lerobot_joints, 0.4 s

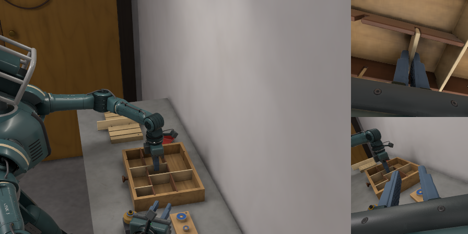R joints 59 71 -66 75 -4 63 -99, 542 -334 208, 42 91 0, 91 -42 0, 30. L joints 80 22 -82 73 79 -91 -122, 548 106 50, 1 0 -100, 13 -99 0, 5. Torso joints 369. Base. Camera 477 -1400 1096, 9 87 -48, 99 -11 -1
{"right_j1.pos": 59.3, "right_j2.pos": 70.8, "right_j3.pos": -66.1, "right_j4.pos": 74.9, "right_j5.pos": -3.8, "right_j6.pos": 62.9, "right_j7.pos": -98.7, "right_grip.pos": 27, "left_j1.pos": 79.9, "left_j2.pos": 21.6, "left_j3.pos": -81.8, "left_j4.pos": 73.1, "left_j5.pos": 79.2, "left_j6.pos": -91.4, "left_j7.pos": -121.8, "left_grip.pos": 5, "t1.pos": 368.6, "forward.pos": 0.0, "left.pos": 0.0, "turn_left.pos": 0.0}

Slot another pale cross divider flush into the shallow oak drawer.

{"right_j1.pos": 59.3, "right_j2.pos": 70.8, "right_j3.pos": -66.1, "right_j4.pos": 74.8, "right_j5.pos": -3.9, "right_j6.pos": 62.9, "right_j7.pos": -98.7, "right_grip.pos": 27, "left_j1.pos": 79.6, "left_j2.pos": 21.2, "left_j3.pos": -82.1, "left_j4.pos": 72.4, "left_j5.pos": 78.9, "left_j6.pos": -91.3, "left_j7.pos": -121.9, "left_grip.pos": 17, "t1.pos": 368.6, "forward.pos": -0.1, "left.pos": 0.0, "turn_left.pos": 0.0}
